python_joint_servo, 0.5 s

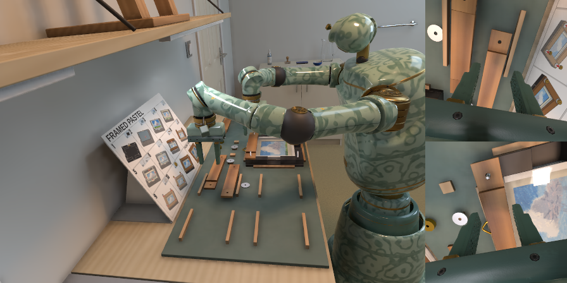R joints 107 5 -79 83 -134 124 124, 519 35 75, 0 2 -100, -100 -1 0, 45. L joints 111 39 -84 68 135 -127 -18, 635 306 91, -1 0 -100, 100 -2 -1, 44. Torso joints 191. Base. Camera 414 1149 531, 22 -89 -40, -98 -19 -10
right.servo_j([1.861, 0.084, -1.380, 1.442, -2.338, 2.172, 2.165])
right.gripper.move(0.045)
left.servo_j([1.940, 0.685, -1.460, 1.187, 2.359, -2.208, -0.307])
left.gripper.move(0.044)
torso.move(0.191)
base.move(0.000, 0.000, 0.000)

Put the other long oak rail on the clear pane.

right.servo_j([1.900, 0.080, -1.373, 1.431, -2.322, 2.194, 2.150])
